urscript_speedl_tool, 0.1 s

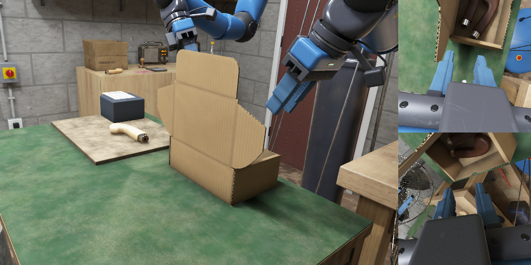R 2 122 809, 39 80 -45, -7 51 86, 31. L 157 134 563, -36 87 35, 75 4 66, 32. Base. Camera 1179, 2 33 94, 100 -6 0

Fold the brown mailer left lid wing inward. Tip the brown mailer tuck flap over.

speedl(in_tool([0.068, -0.124, -0.121, 0.43, -0.55, 1.60]), a=5) # right
rq_move(170) # right
speedl(in_tool([-0.046, -0.132, 0.012, -0.17, 0.26, 0.06]), a=5) # left
rq_move(168) # left
set_base([-0.004, -0.002, 0.00])
